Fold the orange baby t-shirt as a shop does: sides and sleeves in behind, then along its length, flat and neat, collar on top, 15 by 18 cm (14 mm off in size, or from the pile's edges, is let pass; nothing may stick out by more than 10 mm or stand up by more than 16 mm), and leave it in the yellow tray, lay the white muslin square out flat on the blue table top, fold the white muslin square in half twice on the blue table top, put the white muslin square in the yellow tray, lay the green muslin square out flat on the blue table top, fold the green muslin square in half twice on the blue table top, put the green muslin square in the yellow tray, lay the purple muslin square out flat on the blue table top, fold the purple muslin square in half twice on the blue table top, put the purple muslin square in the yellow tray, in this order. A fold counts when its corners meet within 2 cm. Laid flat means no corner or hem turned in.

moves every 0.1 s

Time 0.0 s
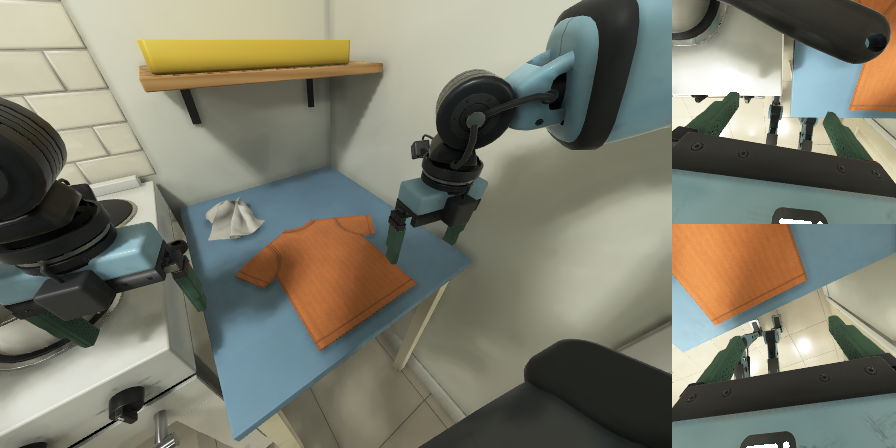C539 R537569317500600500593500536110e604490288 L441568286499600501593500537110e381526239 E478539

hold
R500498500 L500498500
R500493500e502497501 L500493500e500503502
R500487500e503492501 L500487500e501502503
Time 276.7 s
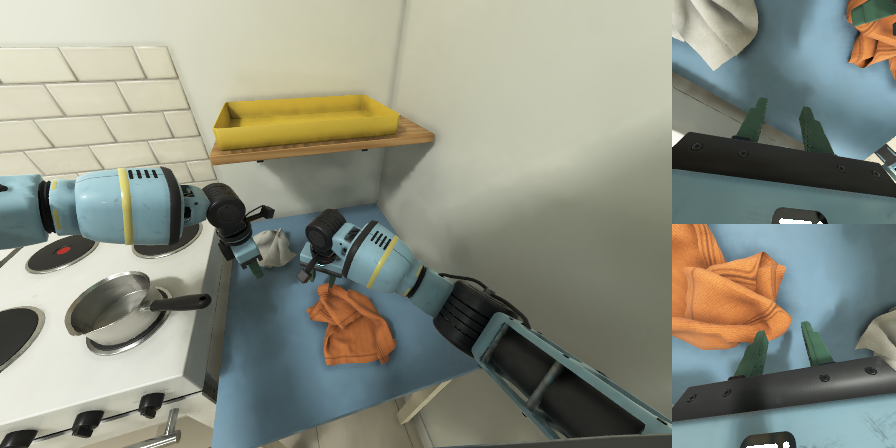C540 R490634346491599509406489532045e557589296 L448616344505599509558505418043e395533289 E497540

R500499499499513501500
R500500499499514501500
R500500498499515501500
R500500498499515501500
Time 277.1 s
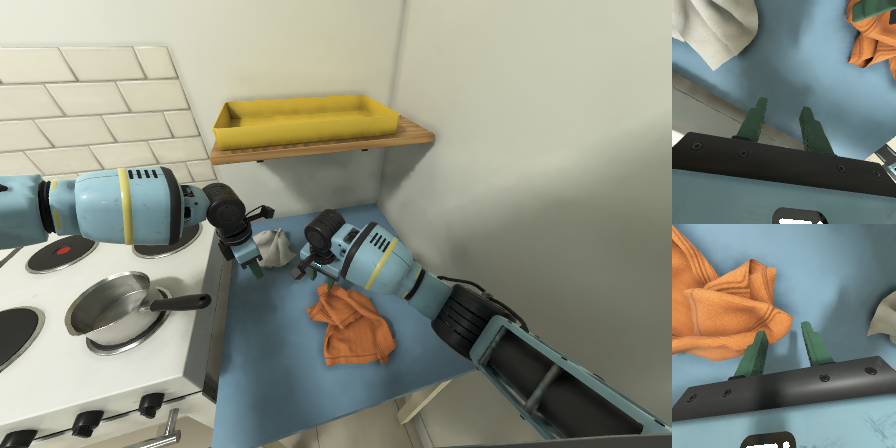C540 R490634346492599509415488551045e556591295 L448616344505599509558505418043e395533289 E497540

R500500499499515501500
R500500499498516501500
R501500499498517501500
R501500498499517501500
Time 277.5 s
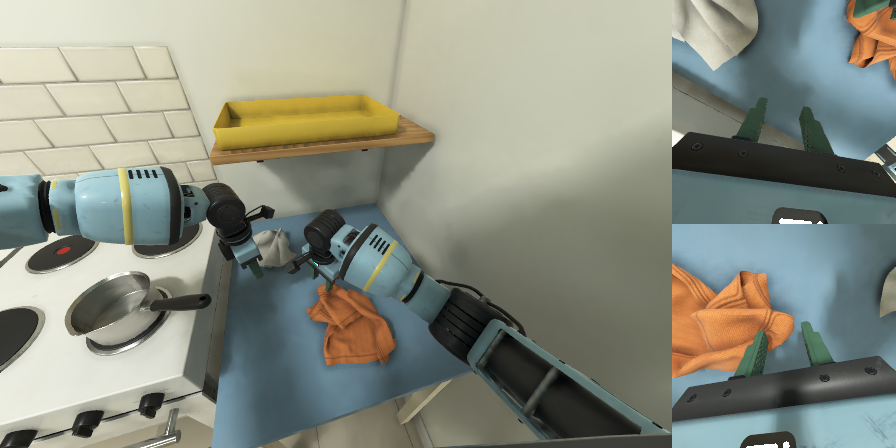C540 R490634345492599509430488570045e555592294 L448616344505599509558505418043e395533289 E497540

R501500498499517501500
R500500499499517501500
R500500499499518501500
R500500498499518501500
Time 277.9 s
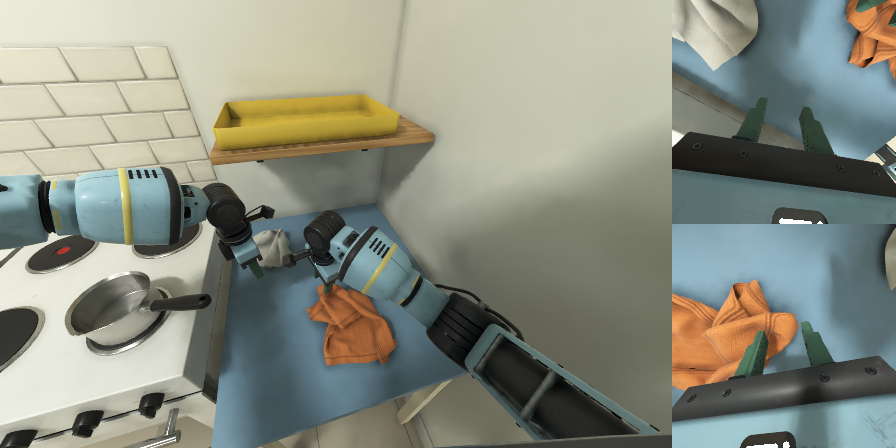C540 R491634345493599509450488586045e554594293 L448616344505599509558505418043e395533289 E497540

R501500498498518501500
R501500499499518501500
R501500499499518500500
R500500498499518500500
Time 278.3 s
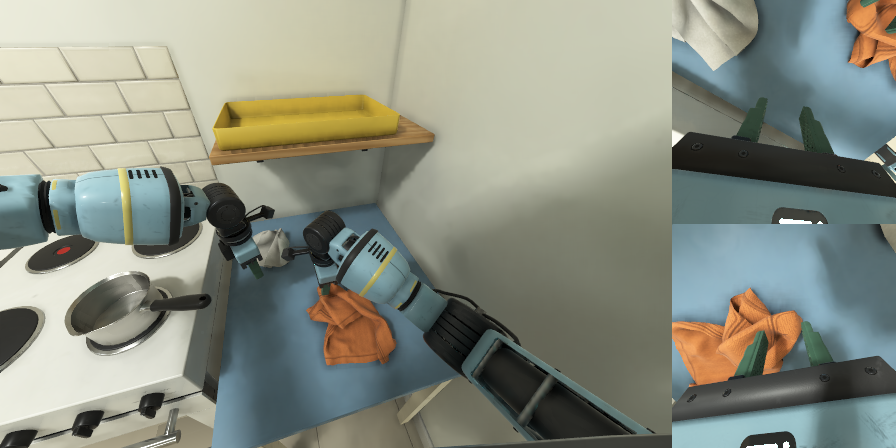C540 R491634344494599509472489595045e553596291 L448616344505599509558505418043e395533289 E497540

R500500498499518501500
R500501498499518501500
R500501499499518501500
R500501498498518501500
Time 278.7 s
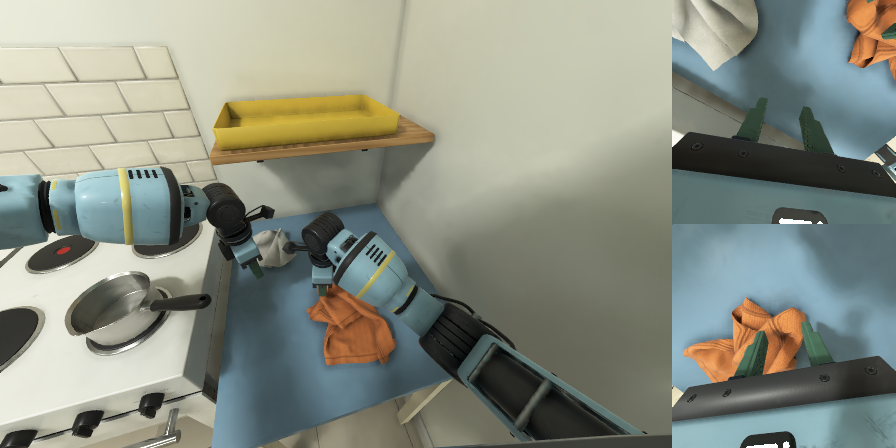C540 R491634343495599509503491600045e551597290 L448616344505599509558505418043e395533289 E497540

R500501498498518500500
R500500498499518500497
R500500498499517500497
R500501498499517501500
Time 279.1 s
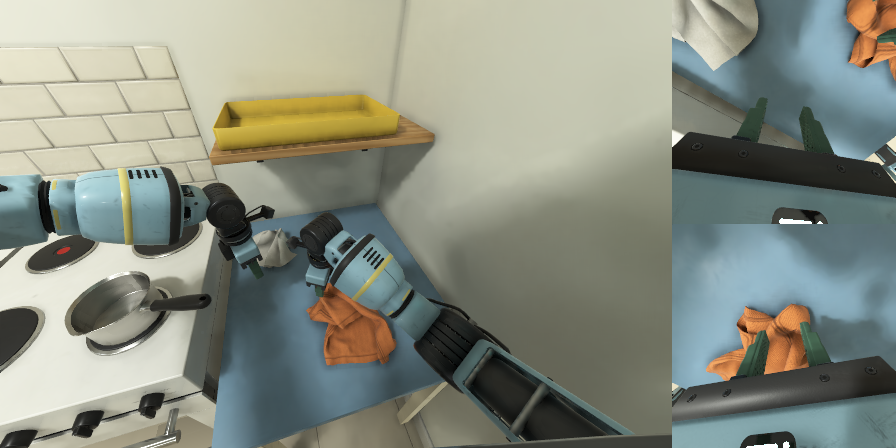C540 R491634342497600508529493595042e548599288 L448616344505599509558505418043e395533289 E497540

R500502499499517501500
R500502499499516500500
R500501499499515500500
R499501498499515501500
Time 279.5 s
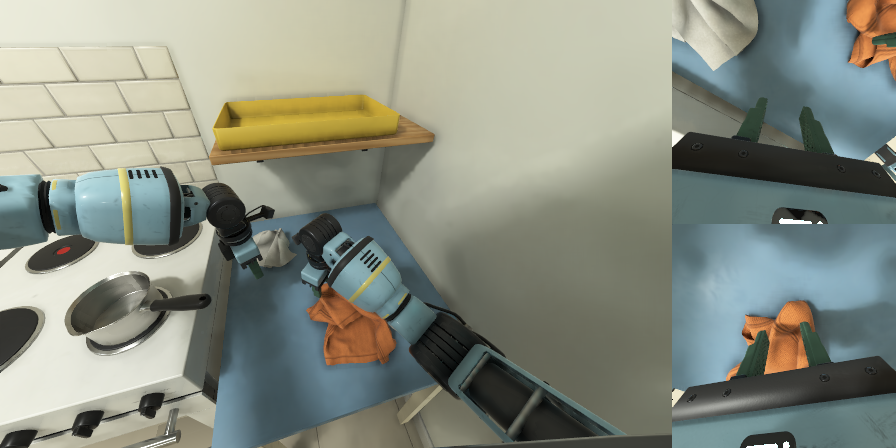C540 R491634342498600507549495587042e546600287 L448616344505599509558505418043e395533289 E497540

R499501498500515501500
R500501499500514500500
R500502499499514500500
R499502499499513501500
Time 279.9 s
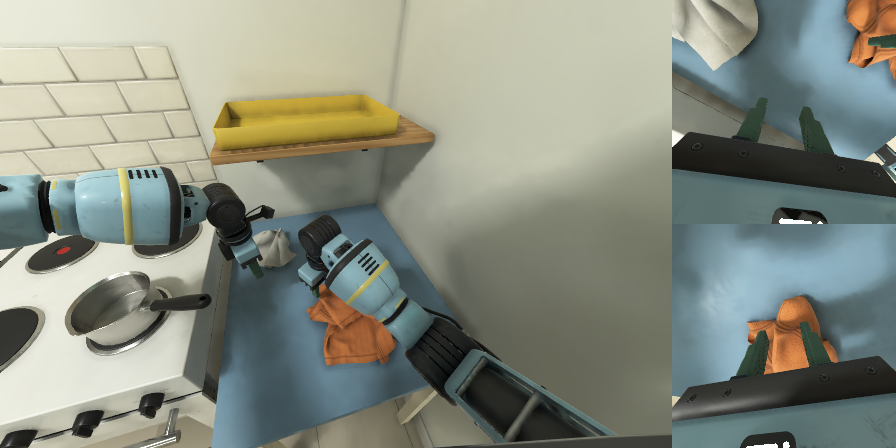C540 R491635341498600507569496573042e545601285 L448616345505599509558505418043e395533289 E497540

R499502499500513501500
R500501500500512500500
R500502500499511500500
R500503500499511501500
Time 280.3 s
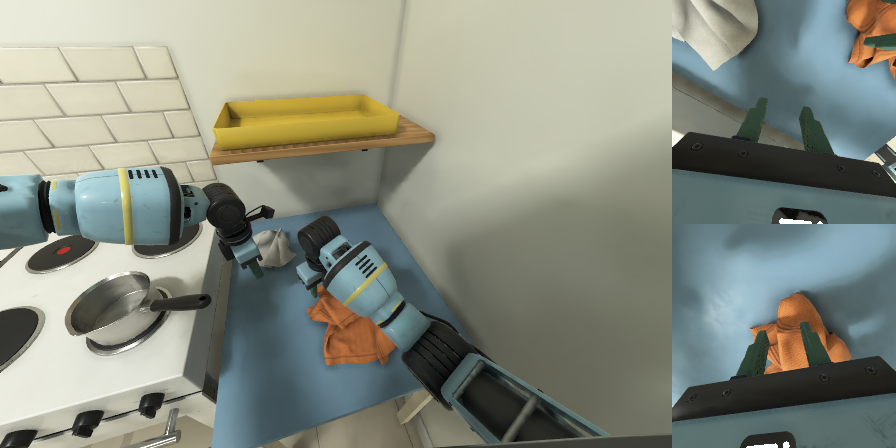C540 R491636341499600506581497559042e543602284 L448616345505599509558505418043e395533289 E497540

R499505499500510501500
R499506499500509500500
R500506500500508500500
R500507500500508501500
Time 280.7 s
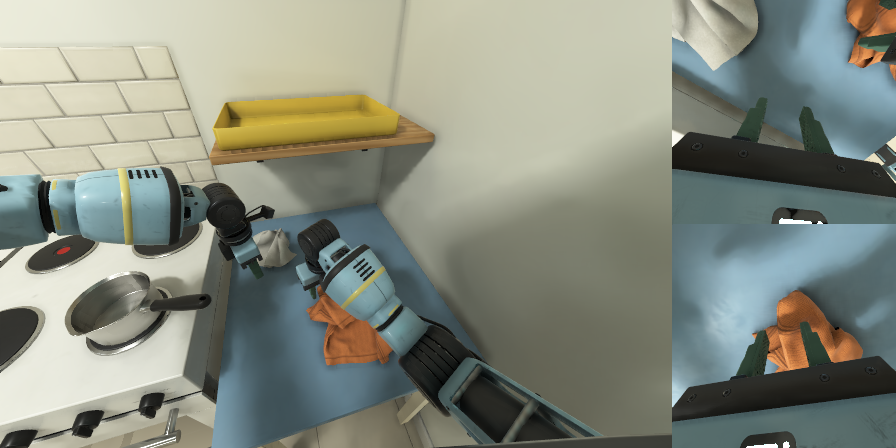C540 R490638341499600506588498547042e542603283 L448616344505599509558505418043e395533289 E497540

R500507500500507501500
R500506500500506500500
hold
R499501500500501500500
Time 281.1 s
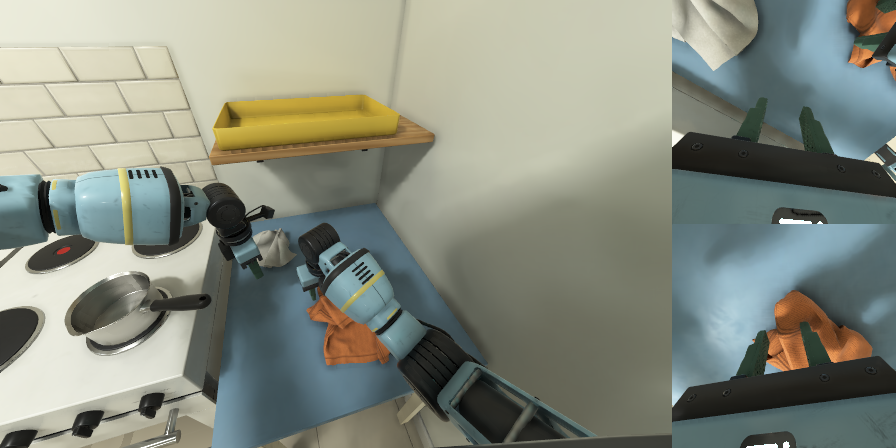C540 R490640341498600506592499539042e541604281 L448616344505599509558505418043e395533289 E497540

hold
R500500500
hold
R500503500
R500506499
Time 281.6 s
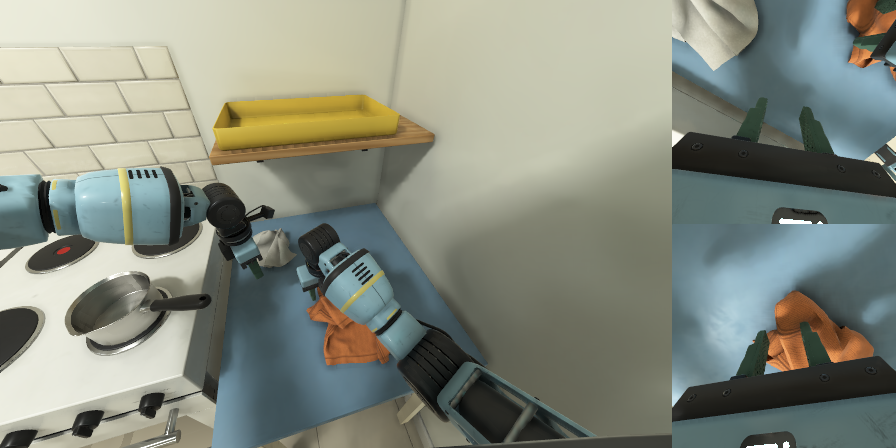C540 R490641341498600506592499539042e541604281 L448616345505599509558505418043e395533289 E497540

R500509499
R500510499
R500510499
R500508499
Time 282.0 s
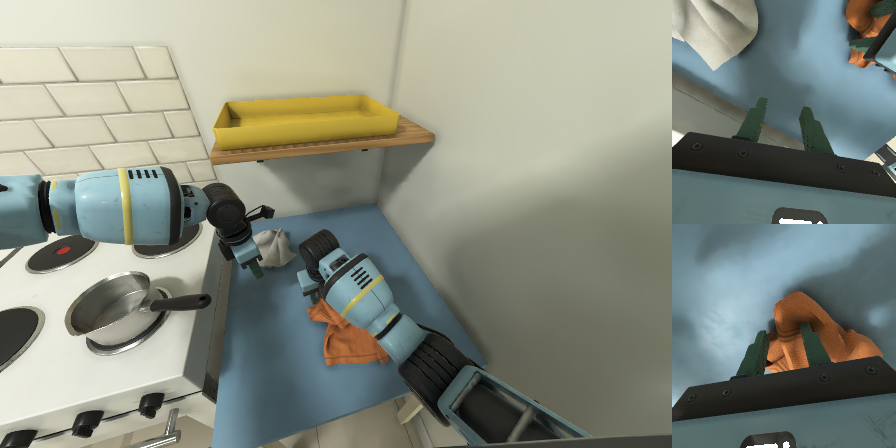C540 R490645341498600506592499539042e541605280 L448616344505599509558505418043e395533289 E497540

hold
hold
hold
R501500500500500500491
R502500501500500500490
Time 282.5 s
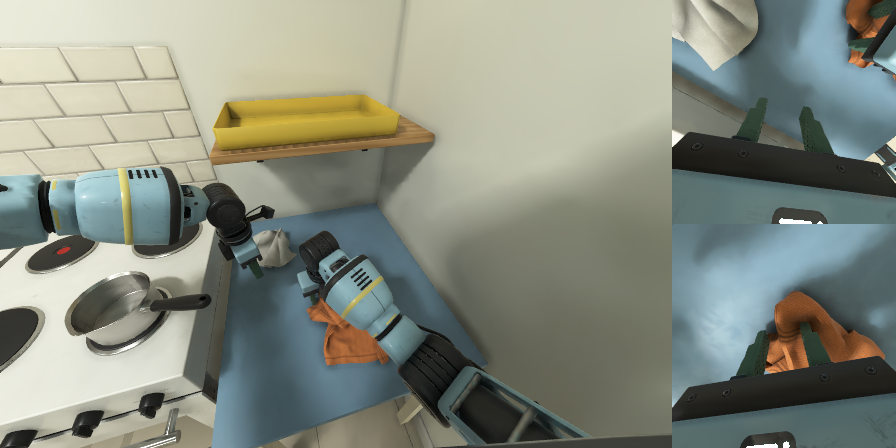C540 R490646341498600506592499539038e541605280 L448616344505599509558505418043e395533289 E497540

R503500501500500500490
R503500501500500500490
R502500501
R502500501500500500490
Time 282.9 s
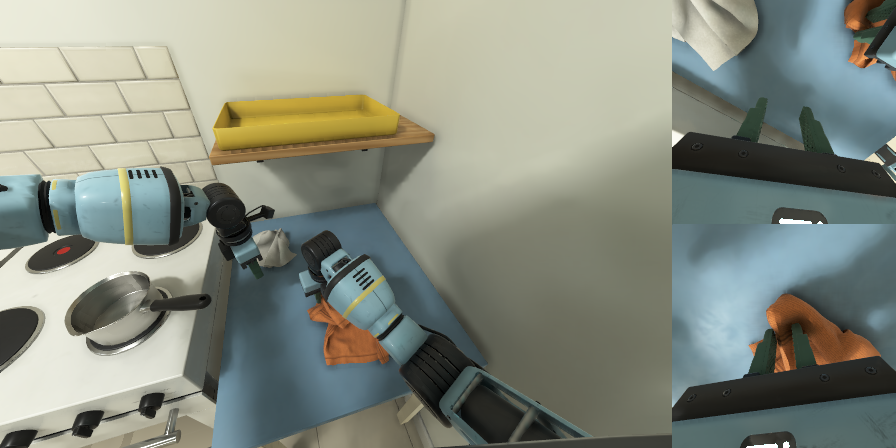C540 R491646341498600506592499539022e542605280 L448616344505599509558505418043e395533289 E497540

R502500501500500500490
R503501501500500500496
R503500501
R502500501500500500495
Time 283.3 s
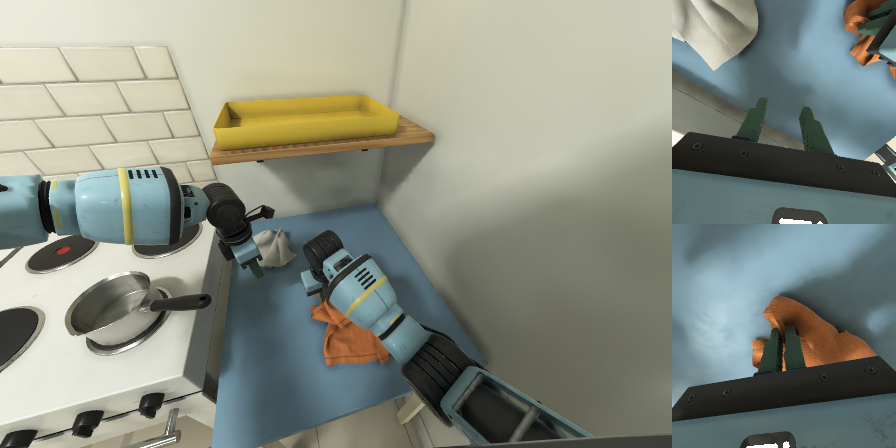C540 R493646341498600506592499539006e543606280 L448616344505599509558505418043e395533289 E497540

R502500501
R502500501
hold
hold
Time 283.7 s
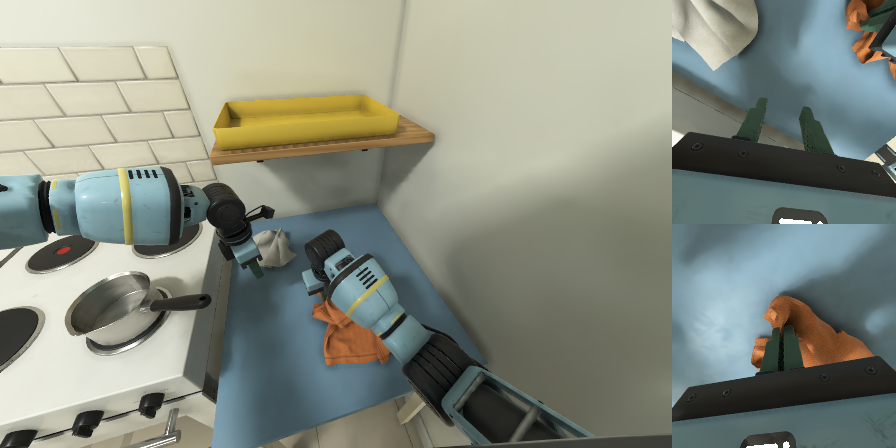C540 R493646342498600506592499539003e543606280 L448616344505599509558505418043e395533289 E497540

hold
R501495501500497500500
R503490501500494500500
R504486502501492500500
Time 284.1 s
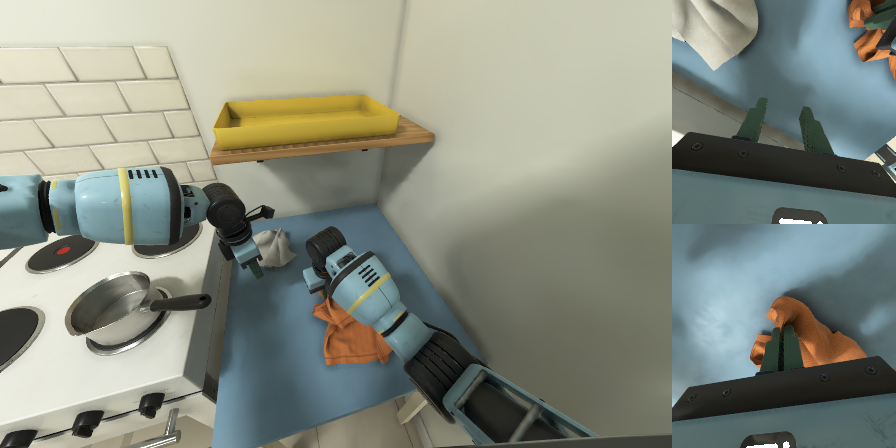C540 R494644342498600506590499543003e544605281 L448616344505599509558505418043e395533289 E497540

R504485502501491499500
R505483503501489499500
R505483504500488499500
R506486504501487499500
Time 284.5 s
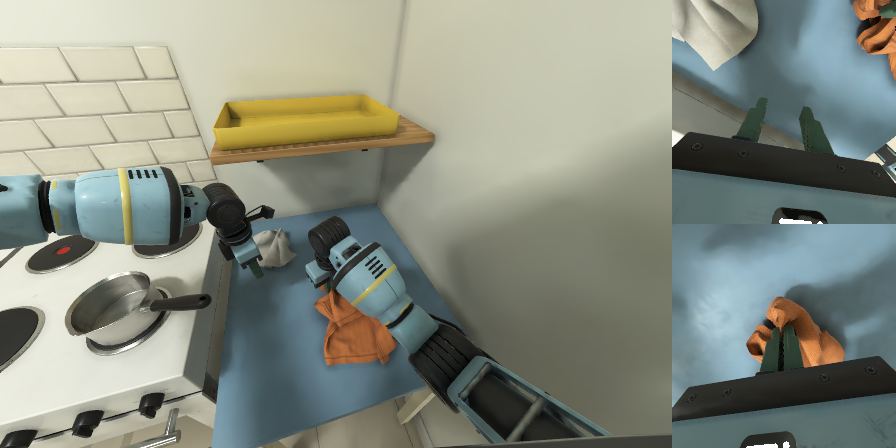C540 R496636343498600508581497558003e546603284 L448616345505599509558505418043e395533289 E497540

R507489505501485500500
R508492506501484500500
R508493507501484500500
R509495509502483500500
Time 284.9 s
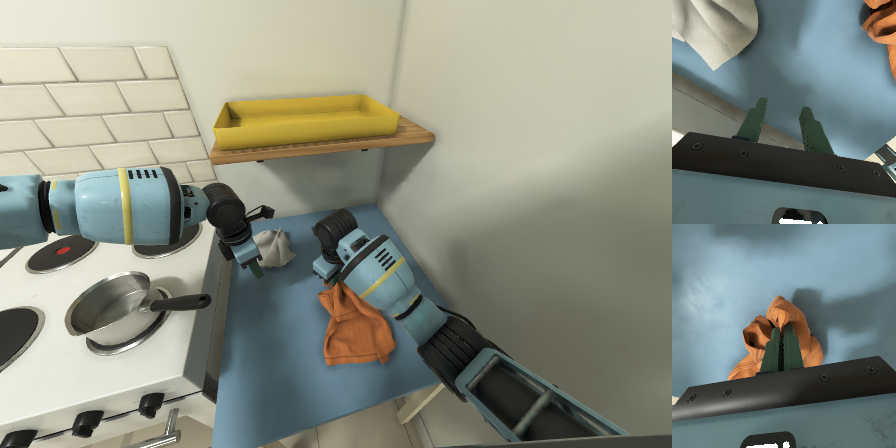C540 R499633346497600509565496576003e550601286 L448616344505599509558505418043e395533289 E497540

R510494511502482500500
R510495512502482500500
R510496512503482501500
R510497513503482501500
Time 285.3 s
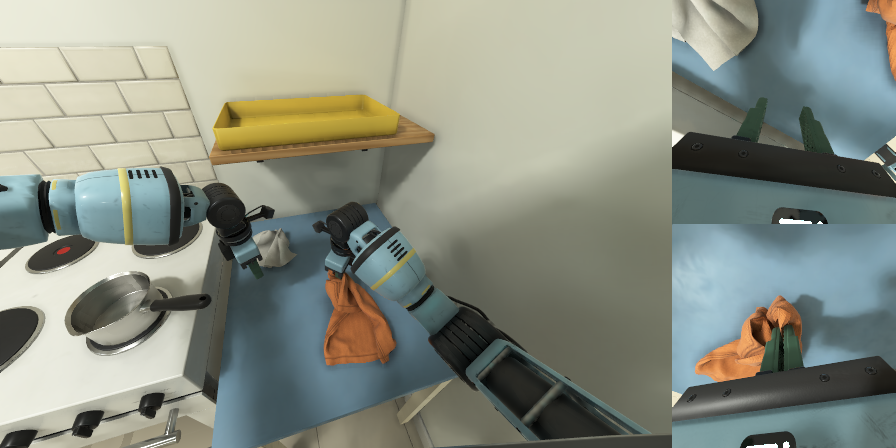C540 R504631351493599511542493590003e556599289 L448616344505599509558505418043e395533289 E497540

R510497513503482501500
R511498514503482501500
R511499514503482501500
R511502513503483500500
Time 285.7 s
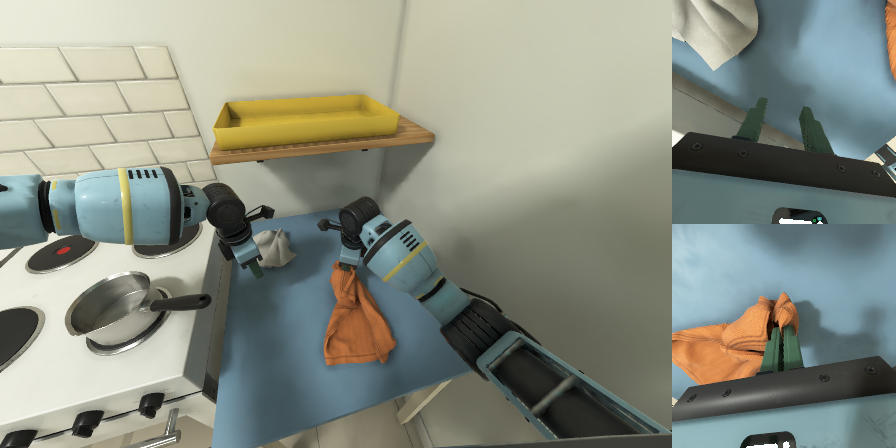C540 R508630357489599513517489598003e561596292 L448616344505599509558505418043e395533289 E497540

R510504512503484500500
R510507513504485501500
R510510513503485501500
R509512512503486500500
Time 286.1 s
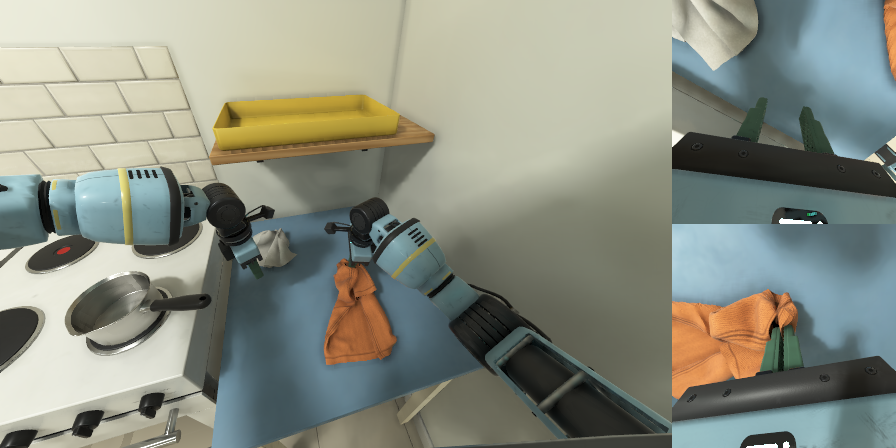C540 R513634362486598514495485599003e565595293 L448616344505599509558505418043e395533289 E497540

R508512511503488500500
R508512510503489501500
R507511509503490501500
R506510508502492500500
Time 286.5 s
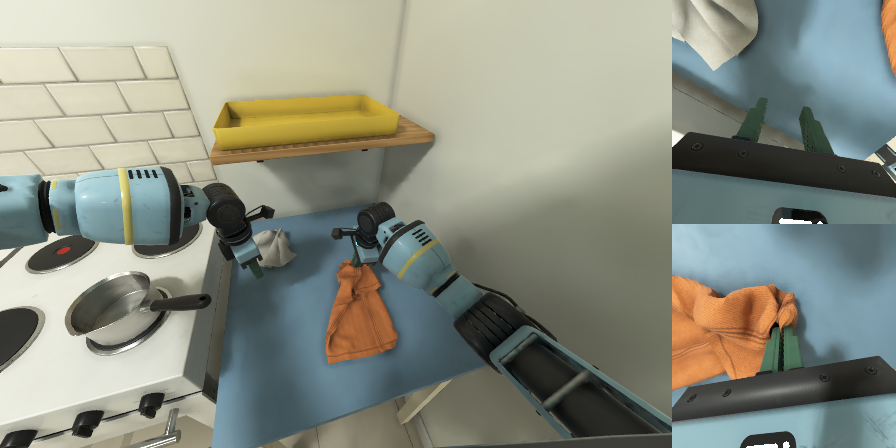C540 R515638366483597516481481596003e567594293 L448616344505599509558505418043e395533289 E497540

R505509507502494500500
R503505504502496500500
hold
hold
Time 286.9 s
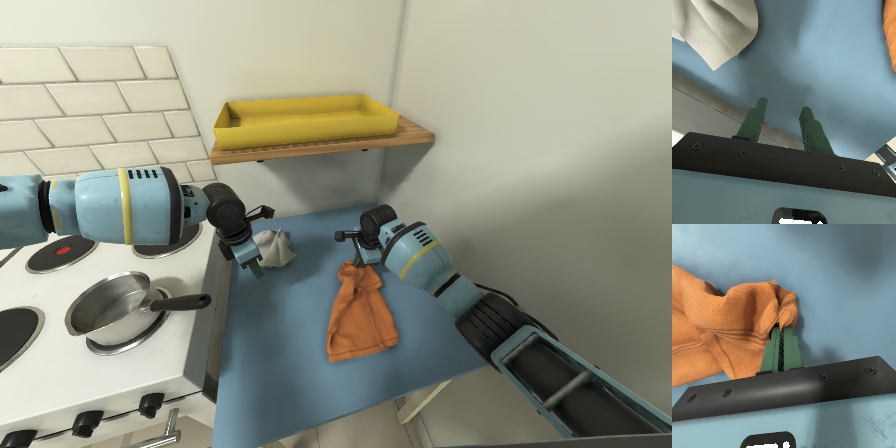C540 R517640368482597517475479594003e567594293 L448616345505599509558505418043e395533289 E497540

hold
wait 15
Re495502499
Re489506496
Re486509494
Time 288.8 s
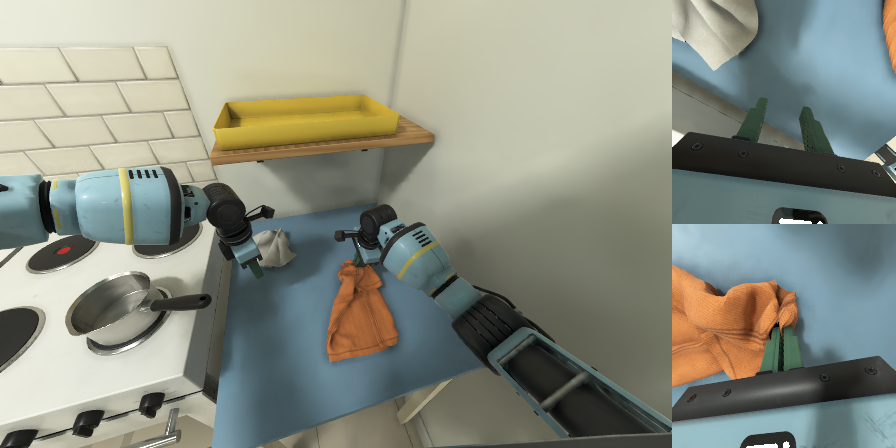C540 R517640368482597517475479595003e565595293 L448616345505599509558505418043e395533289 E497540

R499501499e484510494
R499500500500499500500e484509494
Re483507494
R500501499e485506495
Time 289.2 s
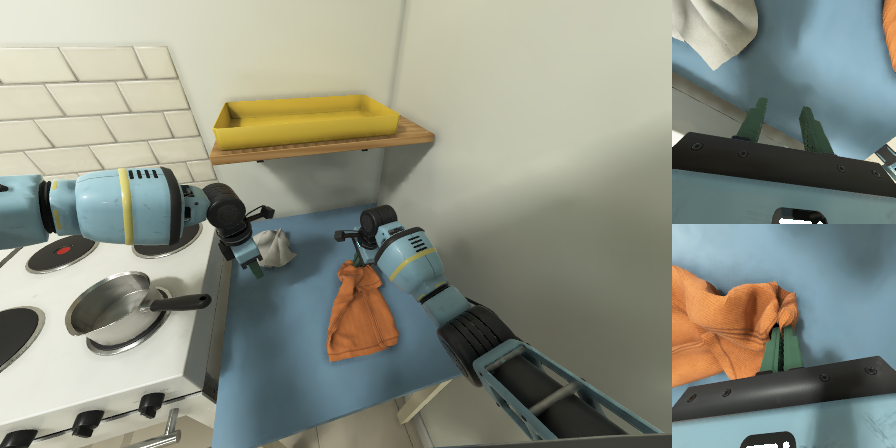C540 R517640368481597516474479594003e559599290 L448616345505599509558505418043e395533289 E497540

Re492503497
hold
hold
hold
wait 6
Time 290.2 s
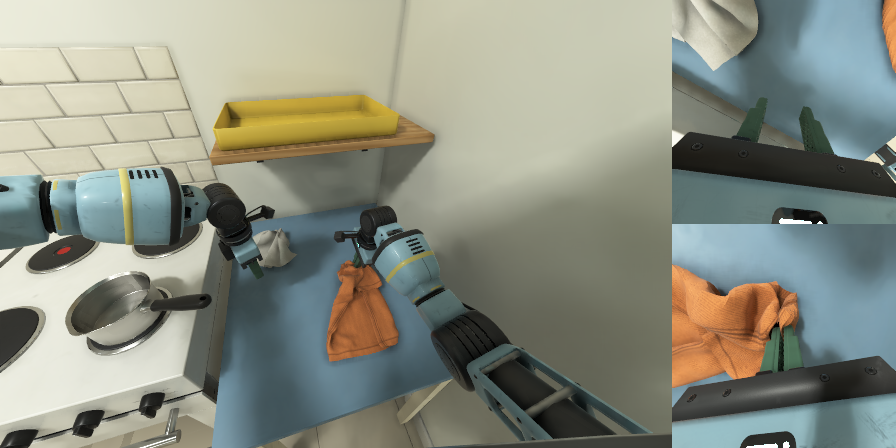C540 R517641368481597516474479594003e557600289 L448616345505599509558505418043e395533289 E497540

R500494499502500500500
R499488498504500501500
R498483496505500502500
R498479496506500502500
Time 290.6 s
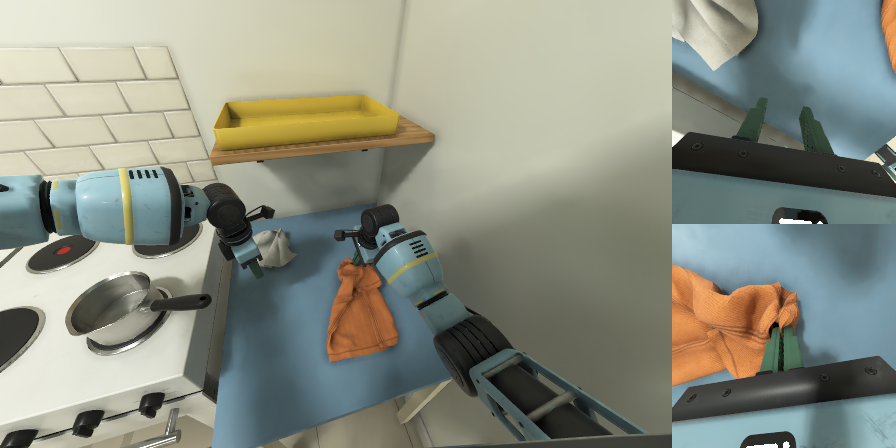C540 R516636367480596521475474593003e558602287 L448616345505599509557505418043e395534289 E497540

R498475495508500502500
R497473493508500502500
R497471492509500502500
R497469491509500502500
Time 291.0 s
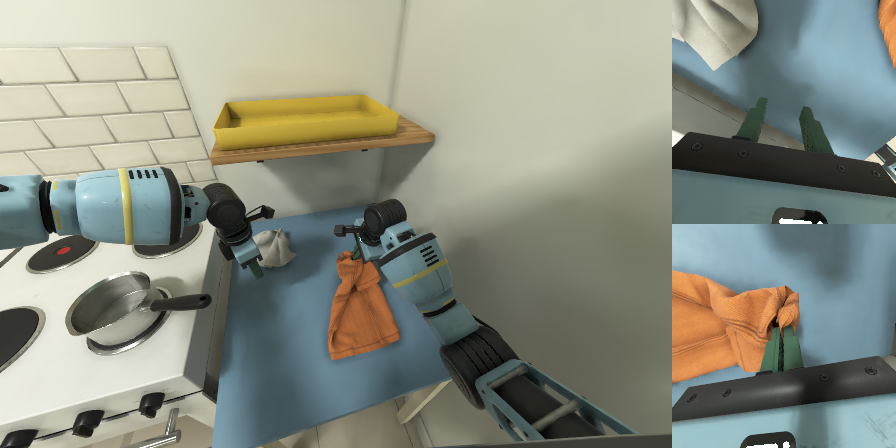C540 R515625364478592533476462589003e561606284 L448616345505599509558505418043e395533289 E497540

R497469490509500503500
R497470489508500503500
R497471489508500502500e500505496
R497472489507500502500e498504497
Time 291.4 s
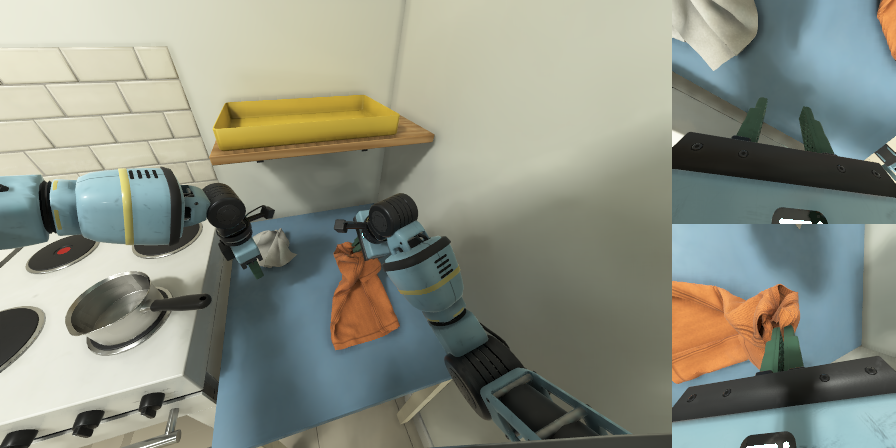C540 R514611359474586544478450584003e562608281 L448616345505599509557505418043e395533289 E497540

R497476490506500502500
R498478491506500501500
R498483492505500501500
R498486494503500501500
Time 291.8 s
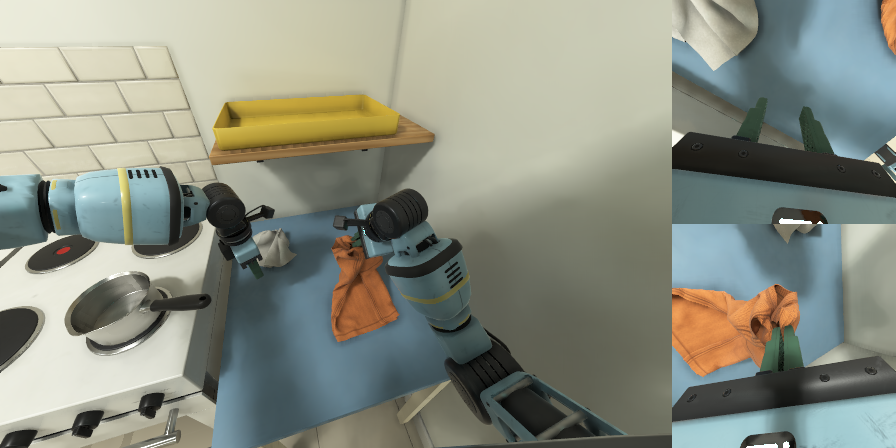C540 R513602355473581551479443579003e562609280 L448616344505599509558505418043e395533289 E497540

R499492496
R499497499501499500500
R500500500
hold
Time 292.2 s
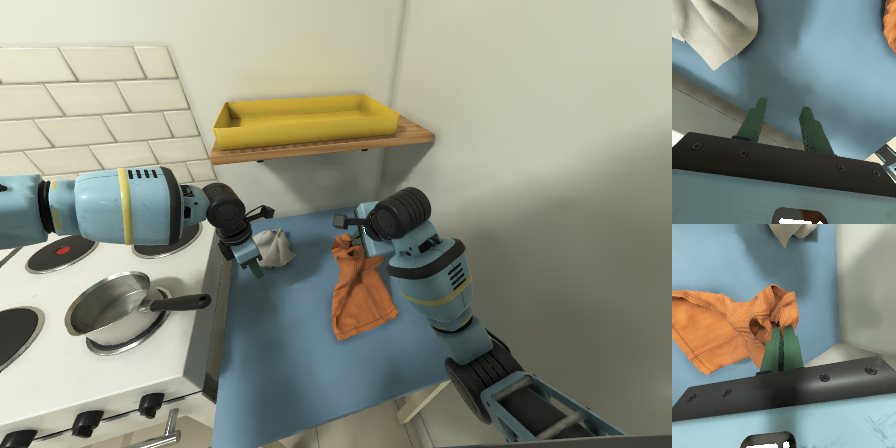C540 R513600354472580552479441578003e563609281 L448616344505599509558505418043e395533289 E497540

hold
hold
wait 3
R498504503499501500500
R497509506498501499500
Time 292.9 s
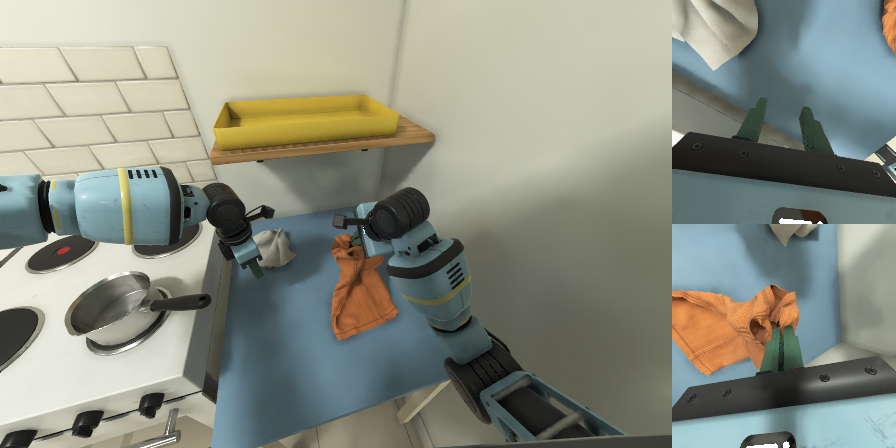C540 R512601355472581552479442579003e562609281 L448616344505599509558505418043e395533289 E497540

R496514508497500498500
R495517510497500498500
R494519511497501498500
R494521512496501498500
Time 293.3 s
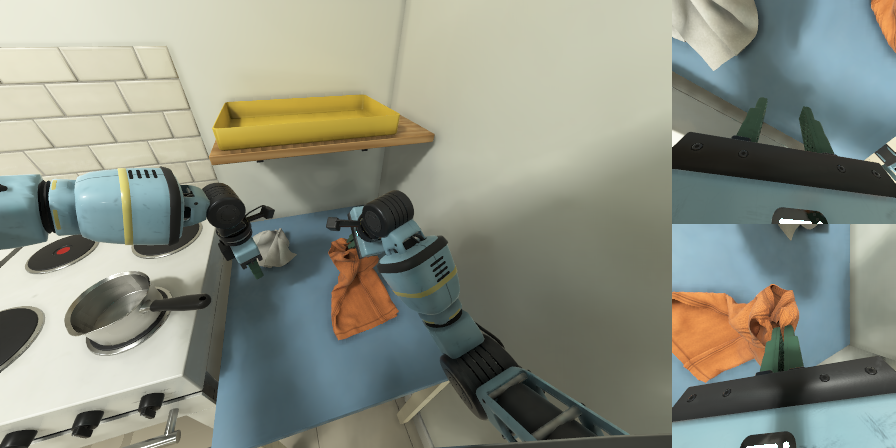C540 R510609359475584548478447582003e561608282 L448616344505599509558505418043e395533289 E497540

R493523513496501498500
R493525513496500498500
R493526513497500498500
R494527513497500499500
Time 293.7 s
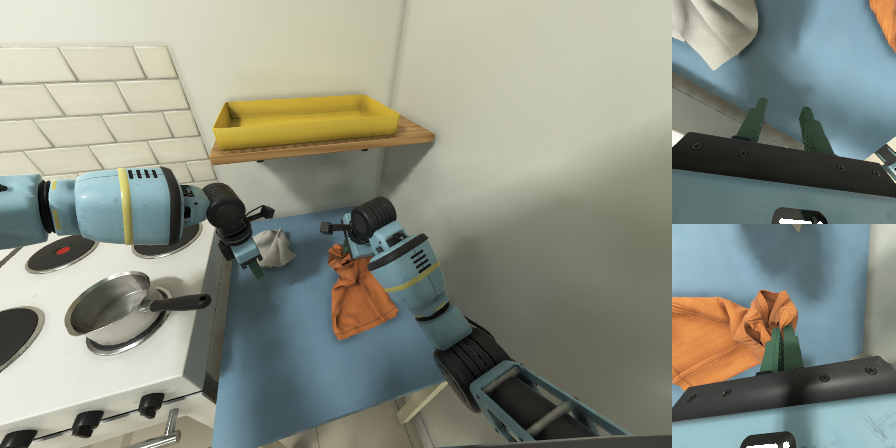C540 R507620365478588543477453585003e558606284 L448616344505599509558505418043e395533289 E497540

R494527513497500499500
R494526513497500499500
R494524512497500499500
R495523511
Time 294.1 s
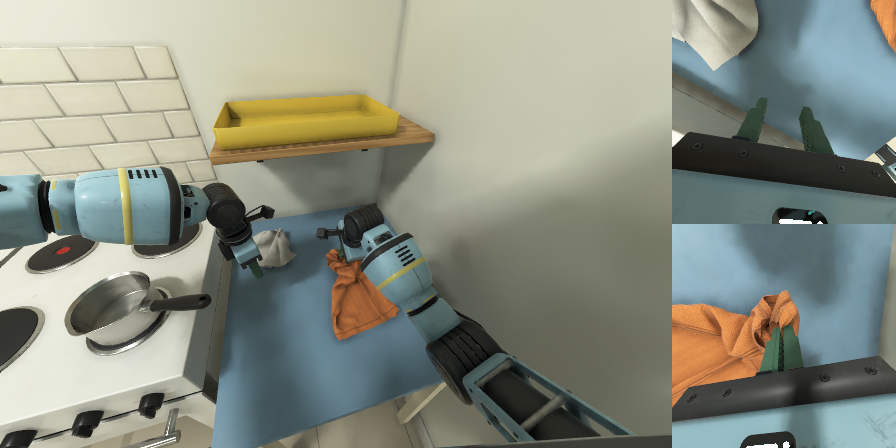C540 R505631371479590538476458587003e554603286 L448616344505599509558505418043e395533289 E497540

R495521509499500500500
R496519508499500500500
R497516507499500500500
R498512505499500499500
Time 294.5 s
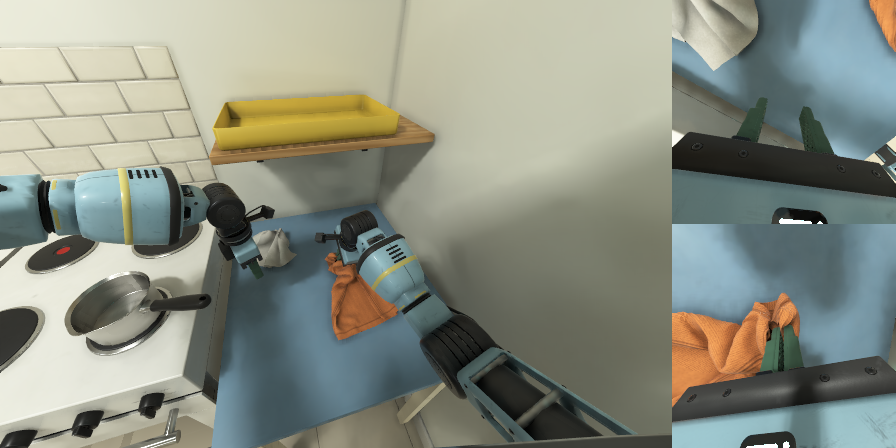C540 R503638374479591537476459588003e552601287 L448616344505599509558505418043e395533289 E497540

R499507502
hold
hold
R500500500
R500500500500500500510
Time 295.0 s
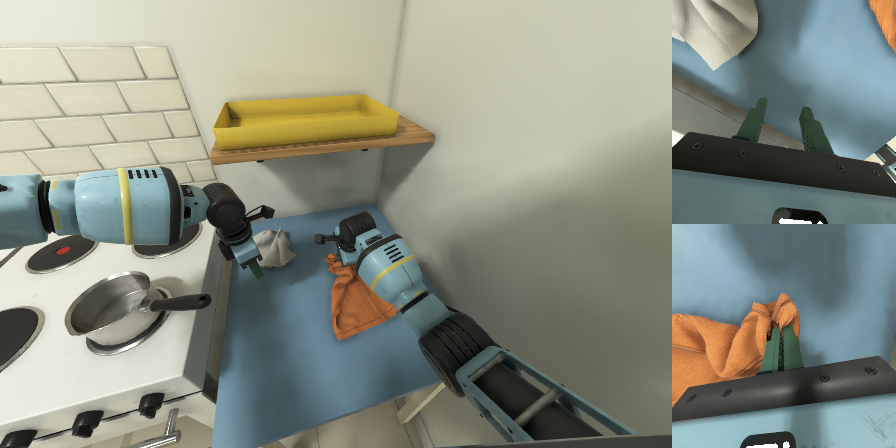C540 R503639374480591537476459588003e551600287 L448616344505599509557505418043e395533289 E497540

R500500500500500500507
R500500500
hold
R500500500500500500514
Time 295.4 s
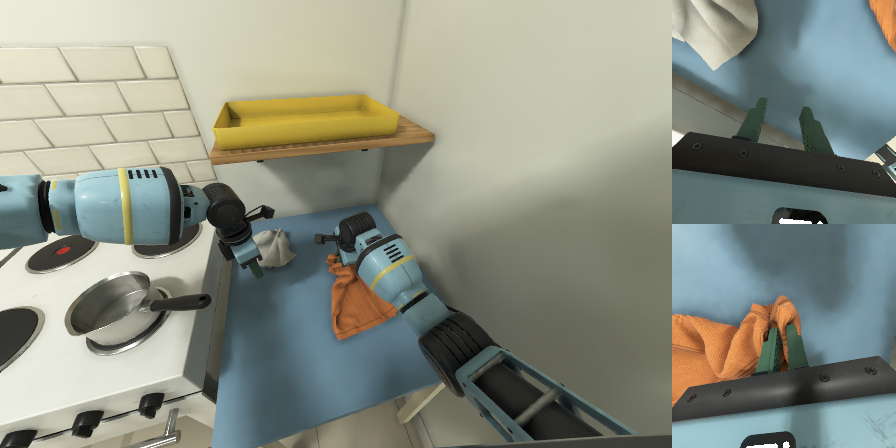C540 R503639374480591537476459588010e551600287 L448616344505599509558505418043e395533289 E497540

R500500500
R500499500
hold
R500499500500500500513
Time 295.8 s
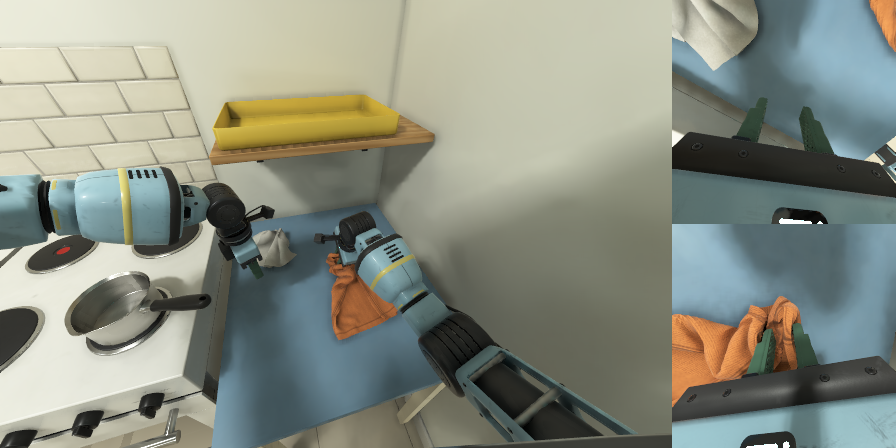C540 R503639374480591537476459588024e551600288 L448616344505599509558505418043e395533289 E497540

hold
R500498500500500500505
R500495500
R501490499
